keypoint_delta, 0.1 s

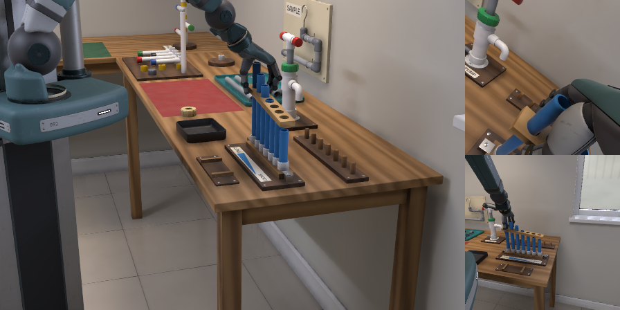R 69 425 1685, -3 99 11, 96 0 27, 44, tips 15 17 124, 24 76 125, 6 76 125. Base. Camera 1408, 0 34 94, 100 0 0

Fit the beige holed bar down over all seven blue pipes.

R499494501508501498498500498t500500500i500500500m500500500
